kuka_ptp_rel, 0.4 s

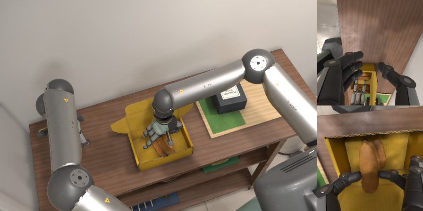R joints 107 2 -114 83 -69 17 96, 546 29 104, 4 -1 -100, 25 97 0, 30, tips 0 -26 129, 23 88 141, 0 22 130, -23 79 145. L joints 121 26 -134 62 -76 43 -74, 652 313 234, -2 -9 -100, 97 -23 0, 31, tips 0 25 145, 23 -23 146, 0 -23 146, -23 -23 146. Torso joints 713. Base. Camera 70 283 1226, 46 -23 -86, -54 -84 -6

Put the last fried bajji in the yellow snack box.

R: PTP_REL {A1 -3.00, A2 -0.49, A3 -1.43, A4 -1.46, A5 1.63, A6 -2.22, A7 -0.69}
R: GRIP(15.8)
L: PTP_REL {A1 -0.03, A2 -0.05, A3 -0.03, A4 -0.08, A5 0.00, A6 0.04, A7 -0.03}
